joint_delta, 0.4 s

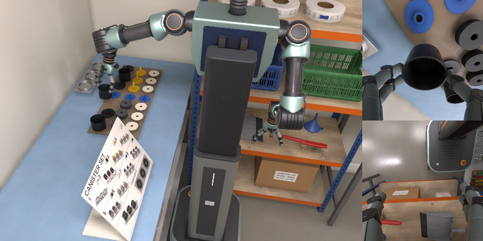R joints -42 5 106 4 -63 -89, 148 -259 808, 1 0 -100, 0 100 0, 126, tips 0 -75 146, 12 74 147, -12 74 147. L joints -29 71 80 64 -72 54, 237 660 963, -26 16 -95, -50 -86 -1, 70, tips 0 48 145, 12 -40 146, -12 -39 147. Torso joints 916. Base. Camera -1202 20 2070, 74 11 -66, 17 -98 3

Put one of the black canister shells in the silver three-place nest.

R500500500500500500500 L555546434519508263485t500496500i500504500m500504500 B500500500
